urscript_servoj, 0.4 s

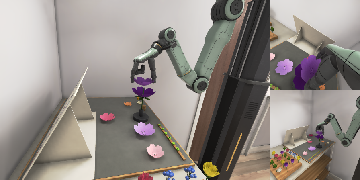R joints -17 4 139 9 -106 2, 467 174 237, -5 11 -99, 93 38 0, 68, tips 19 -6 149, 19 109 150, 8 53 83, -13 50 73. Torso joints 754. Base. Camera 437 836 391, 9 -95 -31, -99 -13 9
servoj([-0.2893, 0.0701, 2.4182, 0.1558, -1.8494, 0.0340])
rq_move(105)
set_thumb([0.019, -0.006, 0.149])
set_index([0.019, 0.109, 0.150])
set_middle([0.008, 0.053, 0.083])
set_ring([-0.013, 0.050, 0.073])
set_torso([0.754])
set_base([0.000, 0.000, 0.0000])

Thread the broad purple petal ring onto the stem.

servoj([-0.2902, 0.0417, 2.4370, 0.1541, -1.8431, 0.0317])
rq_move(137)
set_thumb([0.019, -0.003, 0.149])
set_index([0.019, 0.106, 0.150])
set_ring([-0.013, 0.049, 0.074])
set_base([0.000, 0.000, 0.0001])
